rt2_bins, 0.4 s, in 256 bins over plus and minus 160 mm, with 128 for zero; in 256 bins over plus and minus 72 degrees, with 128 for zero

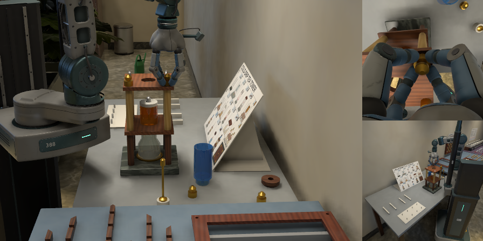R 228 354 1036, 0 0 -100, 13 -99 0, 21, tips 0 -21 156, 19 0 157, 0 19 157, -20 0 157. Base. Camera 1445 -501 1459, -75 56 -35, 60 80 0

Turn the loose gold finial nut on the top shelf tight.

0 128 128 129 128 128 140 210 128 121 130 143 129 134 128 142 133 112 129 135 128 128 128
